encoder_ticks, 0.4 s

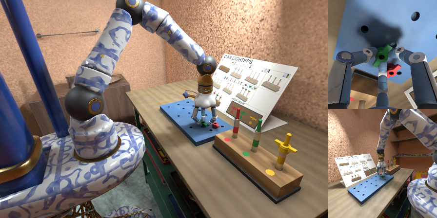R joints -32 37 -42 109 34 46 -29, 499 -5 46, 0 1 -100, 100 1 0, 18, tips 0 -19 146, 14 10 145, -13 9 144. Torso joints 527. Base. Camera 102 -544 456, 33 83 -45, 92 -40 -6
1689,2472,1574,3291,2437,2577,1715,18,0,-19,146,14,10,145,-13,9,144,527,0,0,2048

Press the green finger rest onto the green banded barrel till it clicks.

1675,2456,1557,3286,2422,2599,1727,3,0,-9,142,8,2,142,-8,2,142,527,0,0,2048
